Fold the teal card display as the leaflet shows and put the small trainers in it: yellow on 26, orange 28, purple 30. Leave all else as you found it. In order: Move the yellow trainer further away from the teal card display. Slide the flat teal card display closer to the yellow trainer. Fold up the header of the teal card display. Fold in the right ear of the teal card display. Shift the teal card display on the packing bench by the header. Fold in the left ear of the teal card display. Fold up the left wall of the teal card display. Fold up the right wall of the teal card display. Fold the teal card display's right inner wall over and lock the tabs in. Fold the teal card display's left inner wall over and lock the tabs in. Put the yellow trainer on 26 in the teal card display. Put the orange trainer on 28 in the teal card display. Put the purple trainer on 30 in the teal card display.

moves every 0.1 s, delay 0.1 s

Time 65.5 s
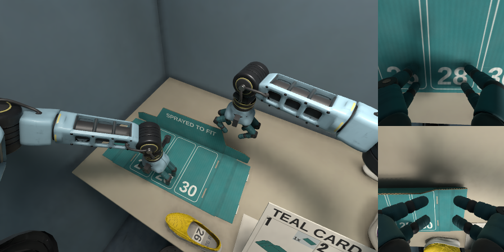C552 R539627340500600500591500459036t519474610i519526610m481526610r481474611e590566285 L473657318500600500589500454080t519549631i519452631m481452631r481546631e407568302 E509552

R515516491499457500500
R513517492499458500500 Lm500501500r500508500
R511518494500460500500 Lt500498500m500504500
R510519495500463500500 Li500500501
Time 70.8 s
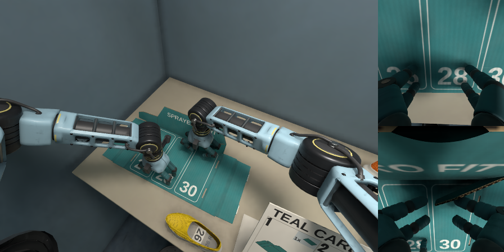C552 R511655337500600500589500454037t519473611i519527611m481526610r481474611e564582287 L473657318500600500589500454081t519549631i519452631m481452631r481547631e407568302 E509552

R533489470 L499499499
R526474480i500499499 L499491499r500502501
R515458489 L499484499i500499500
R504460495 L500483499t500501500
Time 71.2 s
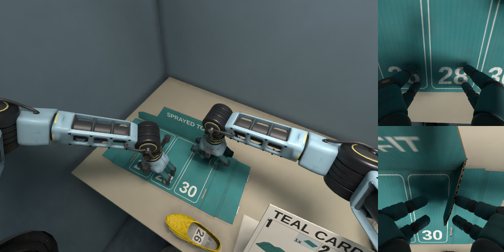C552 R520649327500600501589500454037t519473611i519527611m481526610r481474611e580581282 L473656317500600499589500454079t519547631i519451631m481453631r481549632e406567300 E509552

R501476497499500500500 Li500501500m500499500r500499499
hold
Lt500501500
hold
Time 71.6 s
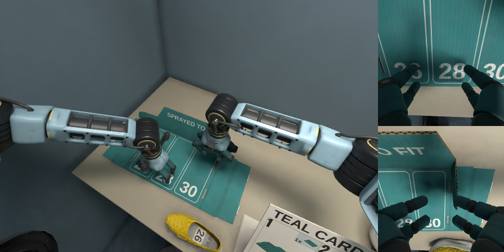C552 R521641327500600500589500454037t519473611i519526610m481526610r481474611e584578283 L473652317500600500589500454080t519547631i519451631m481452631r481548631e405565301 E509552

hold
hold
R500499498
R500499497 L501500498
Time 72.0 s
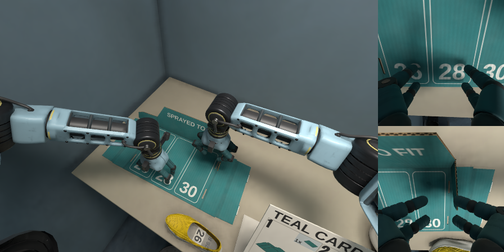C552 R521641327500600500589500454037t519473611i519526610m481526610r481474611e583578283 L473653317500600500589500454080t519548631i519451631m481452631r481548631e405565300 E509552

hold
hold
hold
R509488492500493500500 L502490505500507500500t500497500i500504500m500503500r500496500
R517476486500486500500 L503480513500514500500t500490491i500513487m500512487r500487486
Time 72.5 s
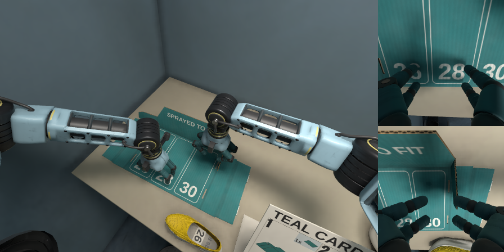C552 R521641327500600500589500454037t519473611i519526610m481526610r481474611e583578283 L473653317500600500589500454080t519548631i519451631m481452631r481548631e406565300 E509552

R528467478500477500500 L504474522500521500500t500488487i500513487m500512487r500487486
R534466473500473500500 L506474528500526500500t500484483i500516483m500516483r500485483
R536472471499473500500 L507476535500530500500t500489488r500491490
R533480473499476500500 L508476540501534500500t500498499i500505498m500506498r500495498
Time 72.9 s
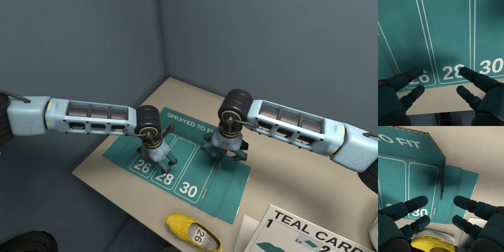C552 R529631320500600501597500475037t519473611i519526610m481526610r481474611e594573279 L474645324500600499577499436053t519535619i519465619m481465620r481534619e407562302 E509552

R522489482 L508477545501538500500t500497496i500503496m500503496r500497496
R511495491499492500500 L509478548501542500500t500496498i500506498m500506498r500494498
L509479551500544500500t500489494i500514493m500514493r500486493
L509481552500544500500t500499500i500502499m500502499r500498499
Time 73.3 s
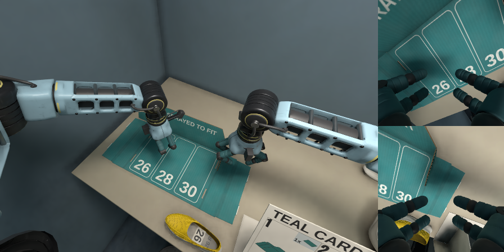C552 R537626314500600501600500495037t519473611i519526610m481526610r481474611e602570274 L477637339500600500542500409039t519528613i519472613m481472614r481528613e412558306 E509552

L509483551501542500500t500496497i500507495m500507495r500493495
R500500498 L509486548501539499500t500502498i500496498m500496498r500504498
L508489544501535499500t500503499i500495500m500495500r500505500
L507494541501531500500t500504501
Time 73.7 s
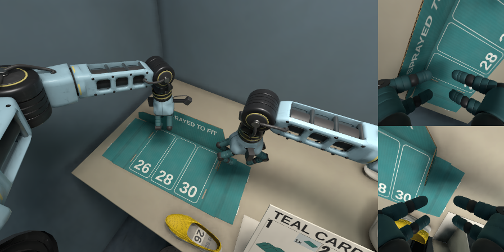C552 R537626314500600500600500496037t519473611i519526610m481526610r481474611e603570273 L480631357500600499492499400027t519523610i519480609m481479609r481520609e423557309 E509552

L506502536502527500500i500496502r500504502
L505512530502522500500
L502528517502514500500
L499540504
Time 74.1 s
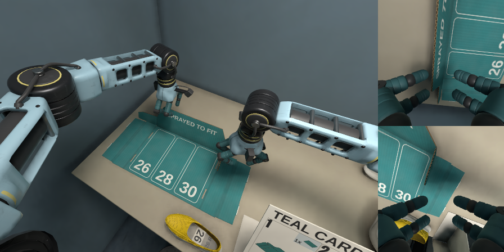C552 R537626313500600500600500496037t519473611i519526610m481526610r481474611e602570273 L483631370501600499459499409036t519527611i519474611m481474611r481526611e436560312 E509552

L497538496
L497527494501501500500
L498514496
hold
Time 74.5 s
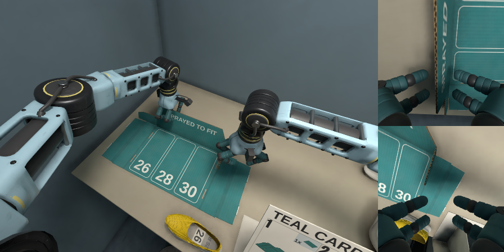C552 R537626313500600500600500496037t519473611i519526610m481526610r481474611e602570273 L483643371500600499454499411037t519527611i519474611m481473611r481526611e441566311 E509552

hold
hold
hold
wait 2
R499499499 L499499498
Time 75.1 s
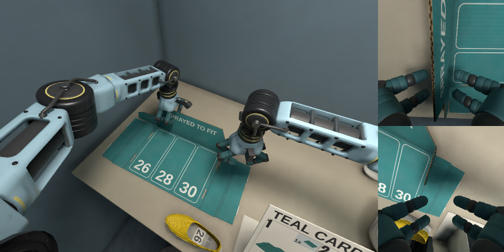C552 R537626313500600500600500496037t519473611i519526610m481526610r481474611e602570273 L483645371500600500453500412037t519527611i519474611m481473611r481526611e441567311 E509552

L498499498
R499499500
hold
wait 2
Lt500497498i500503498m500503498r500497498
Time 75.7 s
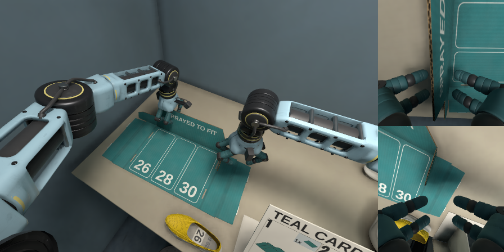C552 R537626314500600500600500496037t519473611i519526610m481526610r481474611e602570274 L482645371500600500453500411037t519527611i519474611m481474611r481526611e440567311 E509552

hold
Lt500497498
Lt500496499i500503499m500503499r500496499
Lt500495500i500505500m500505500r500495500
Lt500495500i500505500m500505500r500495500
Lt500495500i500505500m500505500r500495500
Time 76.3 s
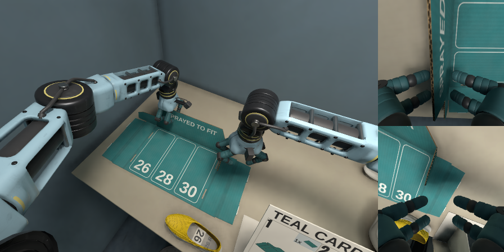C552 R537626314500600500600500496037t519473611i519526610m481526610r481474611e602570274 L482645371500600500453500411027t519521609i519478609m481478609r481522609e440567311 E509552

Lt500495500i500505500m500505500r500495500
Lt500495500i500505500m500505500r500495500
Lt500495500i500505500m500505500r500495500
Lt500495500i500505500m500505500r500495500
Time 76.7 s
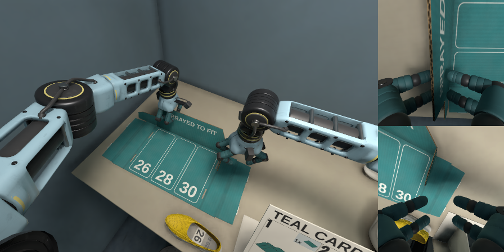C552 R537626314500600500600500496037t519473611i519526610m481526610r481474611e602570274 L482645371500600500453500412015t519515609i519483609m481483609r481516609e440567311 E509552

Lt500495500i500505500m500505500r500495500
Lt500495500i500505500m500505500r500495500
Lt500495500i500505500m500505500r500495500
Lt500495500i500505500m500505500r500495500
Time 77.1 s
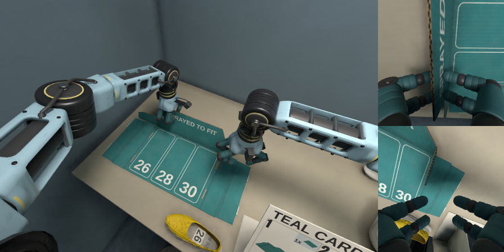C552 R537626314500600500600500496037t519473611i519526610m481526610r481474611e602570274 L482645371500600500453500412004t519509609i519489609m481489609r481511609e440567311 E509552

Lt500501500i500500499m500501500r500495500
Lt500497497i500505496m500505496r500495496
Lt500493493i500511490m500511490r500491491
Lt500490492i500516487m500515486r500487487
L499499498i500514488m500514488r500488489
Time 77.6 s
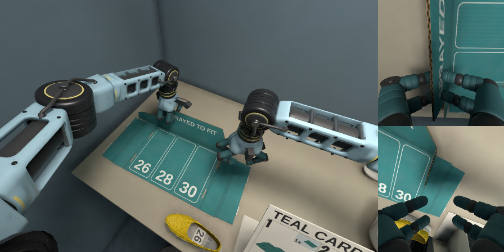C552 R537626314500600500600500496037t519473611i519526610m481526610r481474611e602570274 L482645371500600500453500411000t519506608i519492609m481492609r481507608e441567311 E509552

L499499496t500492494i500513489m500513489
L498499494
L497498493
L496498492
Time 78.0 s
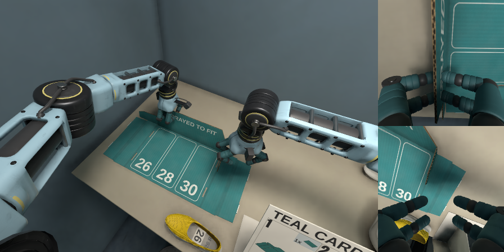C552 R537626314500600500600500496037t519473611i519526610m481526610r481474611e602570274 L482645371500600500453500411000t519506607i519493608m481493608r481506608e439566311 E509552

L496498492
L497498493
L497498495
hold
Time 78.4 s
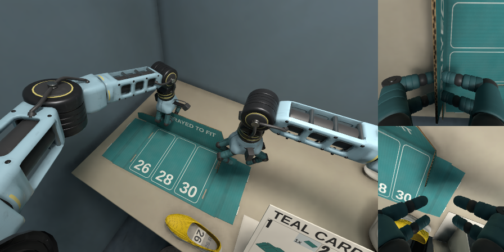C552 R537626314500600500600500496037t519473611i519526610m481526610r481474611e602570273 L481644368500600500453500411000t519506607i519493608m481493608r481506608e436566311 E509552

hold
hold
L500499500
L500499503500499500500
L500499508500498500500
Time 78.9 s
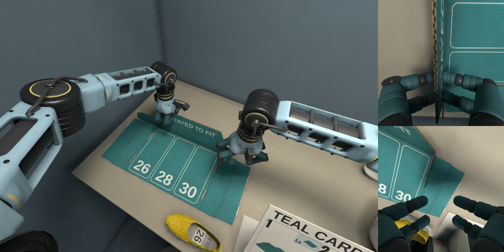C552 R537626314500600500600500496037t519473611i519526610m481526610r481474611e602570274 L480644368500600500454500411000t519506607i519493608m481493608r481506608e435565311 E509552

L500499512501497500500
L501499518501496500500
L502498519501495500500
L506499511501493500500
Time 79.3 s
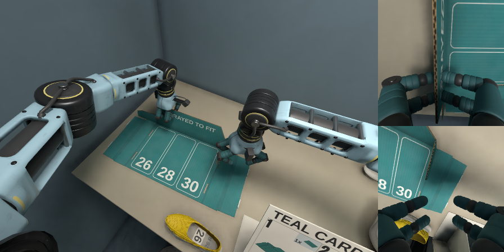C552 R537626314500600500600500496037t519473611i519526610m481526610r481474611e602570274 L481644373501600499457500410000t519506607i519493608m481493608r481506608e441566311 E509552

L510500498501491501500
L514500485501489501500
L516499477501488500500e485501501
L517499472500487500500
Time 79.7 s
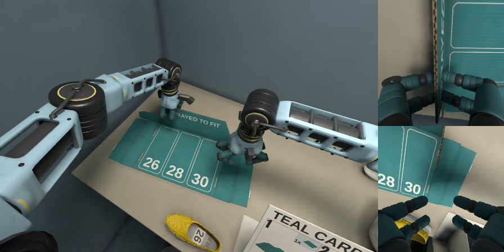C552 R537626314500600500600500496037t519473611i519526610m481526610r481474611e602570273 L484644373500600500467500406000t519506607i519493608m481493608r481506608e446567310 E509552

L518499471500487500500
L518499472500488500500
L518499473500489500500
L516499475500490500500
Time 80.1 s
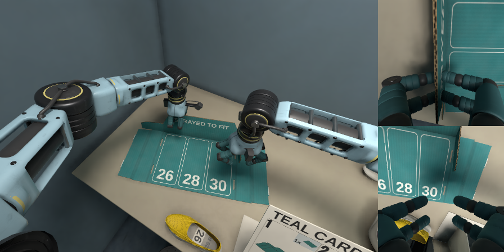C552 R537627314500600500600500496037t519473611i519526610m481526610r481474611e602570273 L491645364500600500481500402000t519506607i519493608m481493608r481506608e440567310 E509552

L514499477500491500500
L511499481500492500500
L509499484499493499500
L507499488
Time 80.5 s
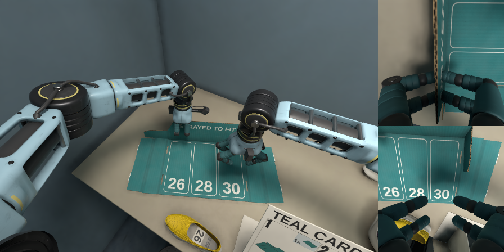C552 R537627314500600500600500496037t519473611i519526610m481526610r481474611e602570274 L496645357500600501492501400000t519506607i519493608m481493608r481506608e438567310 E509552

L505499491500497500500
hold
L501499497500499500500
hold
